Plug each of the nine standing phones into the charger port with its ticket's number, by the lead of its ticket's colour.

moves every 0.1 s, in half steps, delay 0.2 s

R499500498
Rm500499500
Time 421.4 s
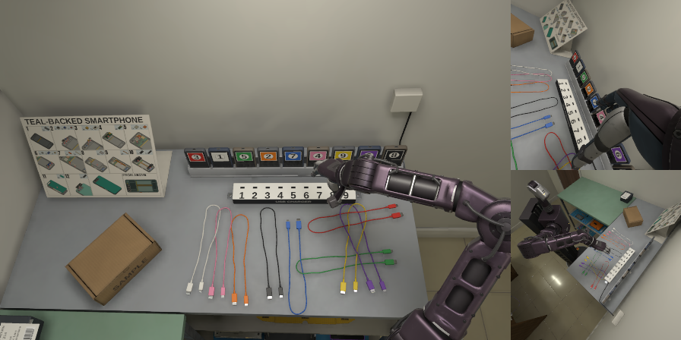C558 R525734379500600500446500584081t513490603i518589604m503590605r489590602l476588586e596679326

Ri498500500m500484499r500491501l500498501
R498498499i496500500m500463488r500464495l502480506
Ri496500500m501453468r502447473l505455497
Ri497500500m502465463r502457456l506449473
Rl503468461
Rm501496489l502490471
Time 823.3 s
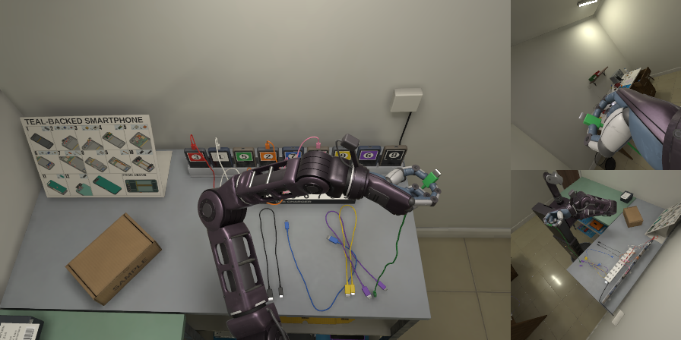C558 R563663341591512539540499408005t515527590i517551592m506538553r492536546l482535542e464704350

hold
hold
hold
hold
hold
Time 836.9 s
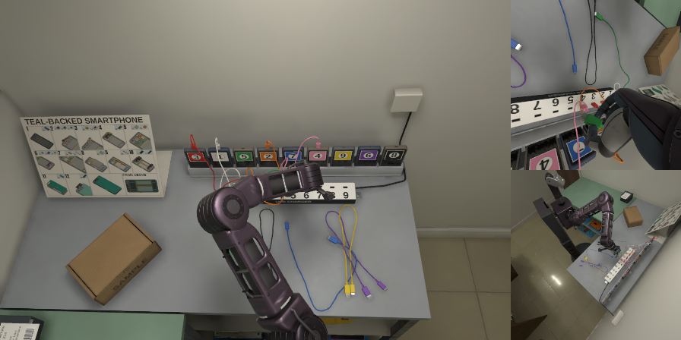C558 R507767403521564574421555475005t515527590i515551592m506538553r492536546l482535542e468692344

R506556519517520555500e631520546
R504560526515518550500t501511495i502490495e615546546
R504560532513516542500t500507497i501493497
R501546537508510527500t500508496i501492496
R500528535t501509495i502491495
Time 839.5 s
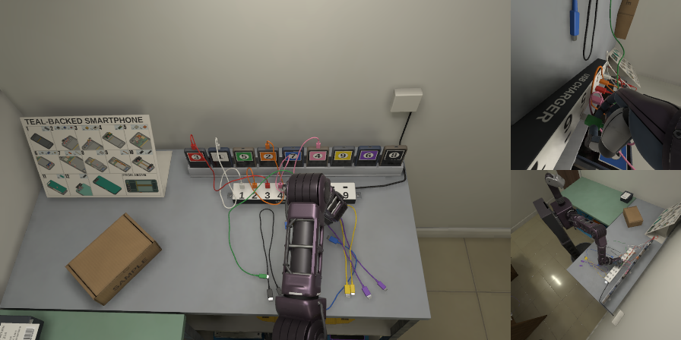C558 R506794417496548588400497498005t514526590i515551592m506538553r492536546l482535542e511711362

hold
hold
R500502500
R500504500498498501500
R501506498
R501504498
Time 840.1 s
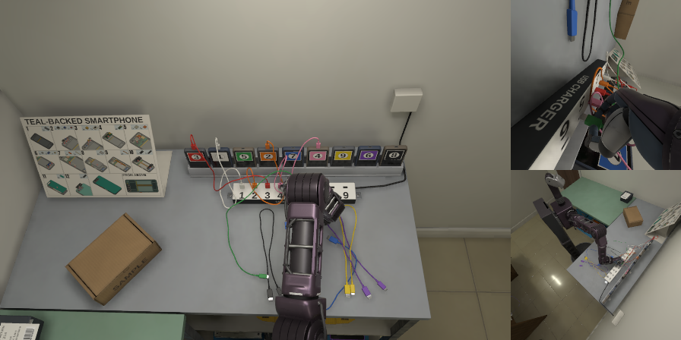C558 R505794417496548587400497498005t514526590i515551592m506538553r492536546l482535542e511711362

hold
R499502498
Rt501507498i501493497
Rt502508497i502492496
Rt502509496i502491495
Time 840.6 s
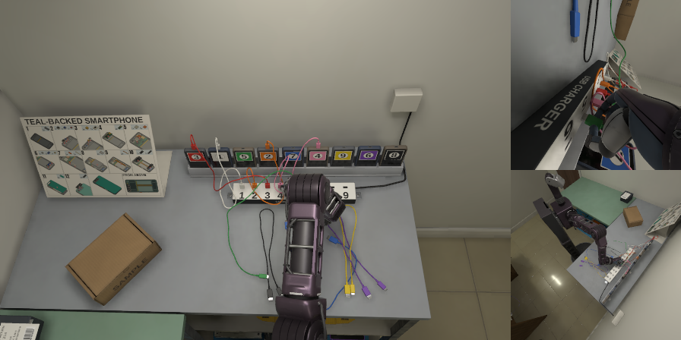C558 R505795417495549587400496497005t514527590i515551592m506538553r492536546l482535542e512712362

Rt502511495i502489494
Rt502512495i502488494
Rt502513494i502487493
Rt502512495i502488494
Rt502512494i500487492
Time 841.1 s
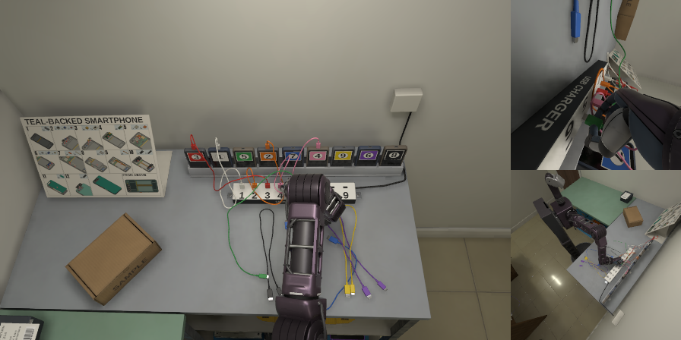C558 R505795417496549587400496497005t514527590i515551592m506538553r492536546l482535542e512712362

Rt502512494
Ri502487493
Rt501510496i502489495
Rt501507497i501492496
Rt501506498i501493497
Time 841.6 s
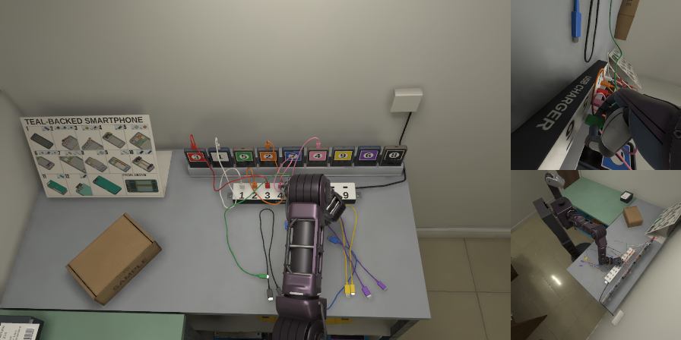C558 R505795417496549587400496497005t514527590i515551592m506538553r492536546l482535542e512712362

Rt502510495i502489494m500500501r500500501l500500501
Rt502516492i503484490
R499500498501500502500t503517491
R501504498500500506500i504483489
R503508497501500510500t503518490i503482488m500500499
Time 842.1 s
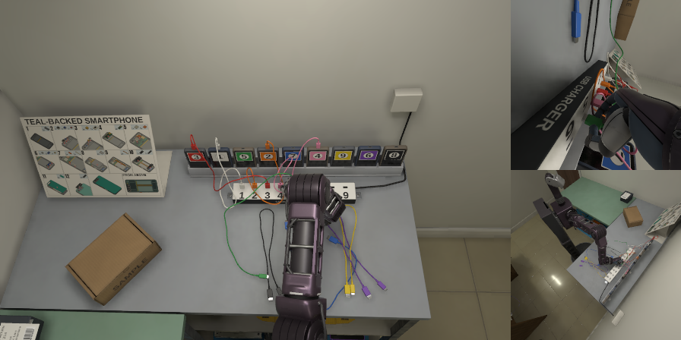C558 R505795417496549587400496497005t514527590i515551592m506538553r492536547l481535543e512712362

R504510499500500513500t504521487i504479485
R504512499500500513500t505524484i506477482
R504514499t506526481i507475479
R503512497499500504500t506528479i507473476r499500499
R501508498t507530475i508471472
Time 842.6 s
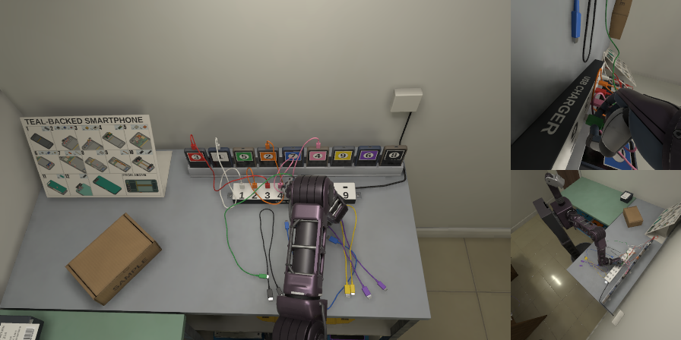C558 R505796417491548587401488497004t513528590i515551592m506538553r492536547l481535543e514715362

Rt507529476l501500499
hold
hold
R496504495500506492500
R494504495500512485500
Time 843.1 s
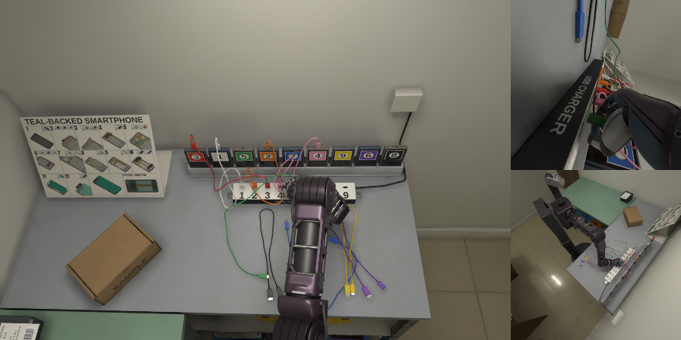C558 R506797417491548587401486497002t512531589i515553592m506538553r491536547l482535543e515716363

R494506495500516487500
R496508495500516494500
R499510496499512498500
hold
R501510498498490501500
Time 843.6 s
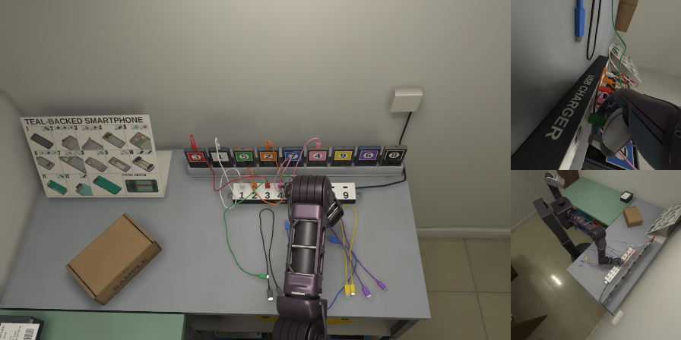C558 R506797417501548588400492505002t512531589i515553591m506538553r491536547l482535542e513714362

R501508498498478501500
R501510496498482499500
R499510496498494499500
hold
hold
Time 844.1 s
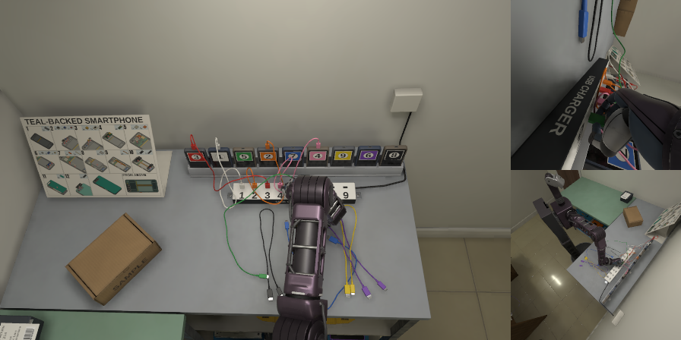C558 R506798417496548588400492499001t512532589i515554591m506538553r491536547l482535542e514715362

R499502496
R499496498499500498500
R499494498
hold
Rt506524481i507470478r500501500
